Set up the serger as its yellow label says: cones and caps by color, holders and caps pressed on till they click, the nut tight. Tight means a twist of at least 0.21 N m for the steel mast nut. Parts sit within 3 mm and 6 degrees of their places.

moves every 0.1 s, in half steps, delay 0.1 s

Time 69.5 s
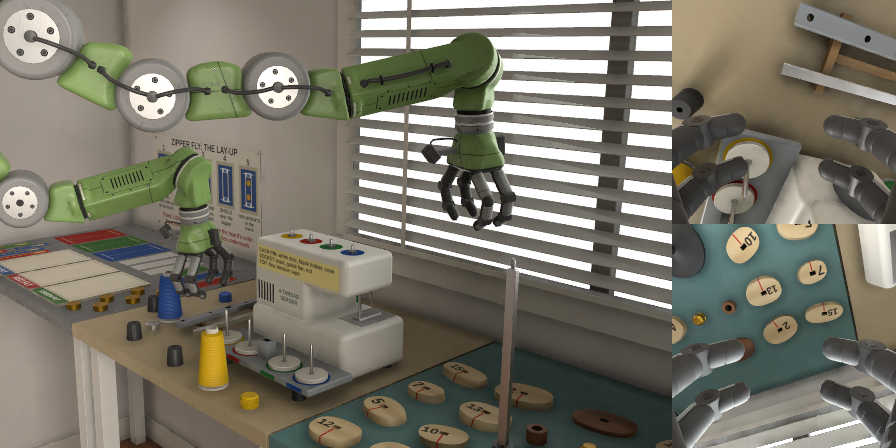C513 R556569562507599507460496591054t518465635i518535634m482535635r482465635e476514541 L433622637510599509547488587053t519535634i518465635m482465634r482535634e355569605

hold
hold
Lt500502502i500498502m500499502r500502502
Lt500510508i500489508m500490508r500510508
Lt500523512i500476512m500476513r500524513
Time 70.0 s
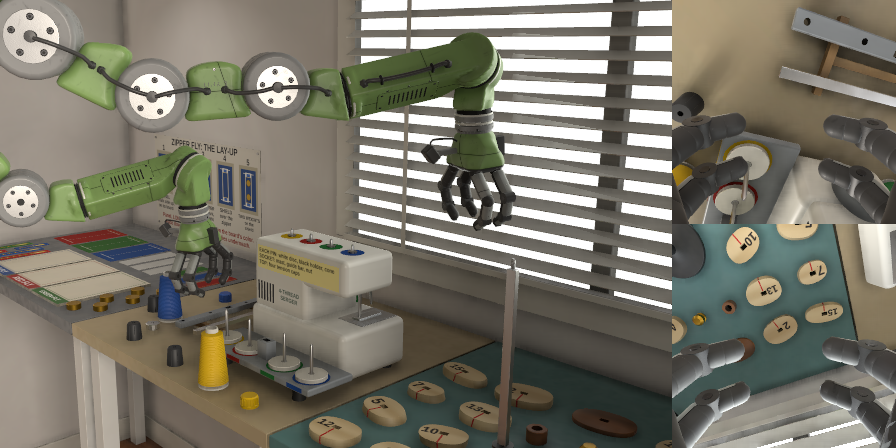C513 R556569562507599507460496591054t518465635i518535634m482535635r482465635e476514541 L433622637510599508547488587055t519536635i518464636m482464635r482536635e355569605

Lt500533510i500467510m500467510r500533510
Lt500528505i500472505m500472505r500528505
Lt500517500i500484500
hold
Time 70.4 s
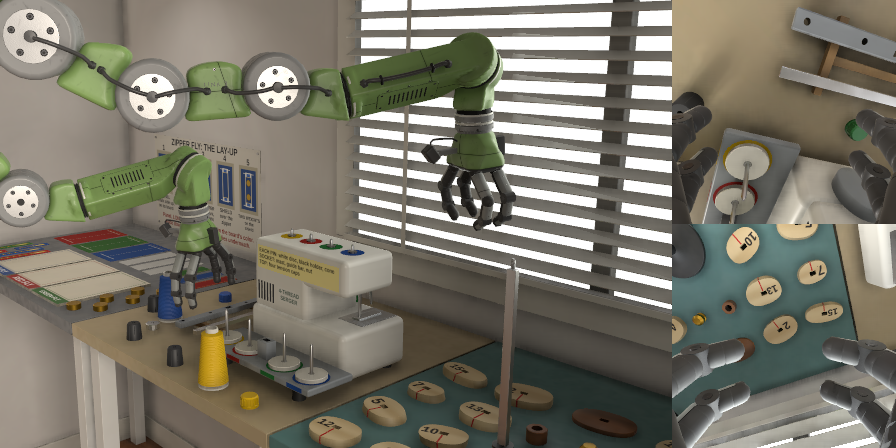C513 R556569562507599507460496591054t518465635i518535634m482535635r482465635e476514541 L433622637510599508547488587125t519570647i518429647m482429647r482571647e355569605

hold
Li500499500
L493498504t499490500i500506500m500505500r500495500
L489496512500502500500t499487500i500512500m500511500r500489500
